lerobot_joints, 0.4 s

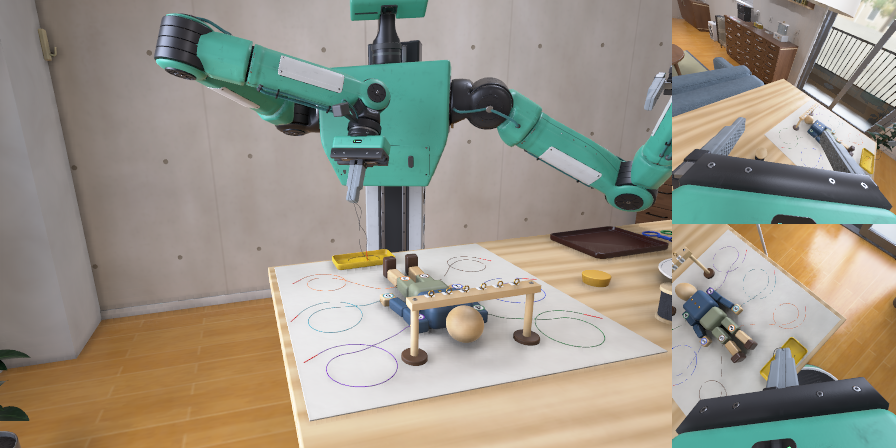R joints 109 13 -101 134 -103 91 131, 397 -15 145, 48 -8 -88, -17 -99 0, 0. L joints -11 56 56 119 -81 78 -12, 453 519 299, 80 -45 -40, -45 -89 12, 110. Torso joints 553. Base. Camera 1202 181 320, -93 -27 -27, -27 96 -4
{"right_j1.pos": 109.4, "right_j2.pos": 12.9, "right_j3.pos": -101.4, "right_j4.pos": 134.2, "right_j5.pos": -103.3, "right_j6.pos": 90.9, "right_j7.pos": 131.1, "right_grip.pos": 0, "left_j1.pos": -10.6, "left_j2.pos": 56.1, "left_j3.pos": 56.2, "left_j4.pos": 119.0, "left_j5.pos": -80.6, "left_j6.pos": 78.3, "left_j7.pos": -11.8, "left_grip.pos": 100, "t1.pos": 553.2, "forward.pos": 0.0, "left.pos": 0.0, "turn_left.pos": 0.0}

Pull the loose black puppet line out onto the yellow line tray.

{"right_j1.pos": 106.7, "right_j2.pos": 16.4, "right_j3.pos": -107.3, "right_j4.pos": 135.9, "right_j5.pos": -110.4, "right_j6.pos": 88.5, "right_j7.pos": 130.8, "right_grip.pos": 0, "left_j1.pos": -10.7, "left_j2.pos": 56.0, "left_j3.pos": 56.2, "left_j4.pos": 119.0, "left_j5.pos": -80.6, "left_j6.pos": 78.3, "left_j7.pos": -11.9, "left_grip.pos": 100, "t1.pos": 553.9, "forward.pos": 0.1, "left.pos": 0.0, "turn_left.pos": 0.0}
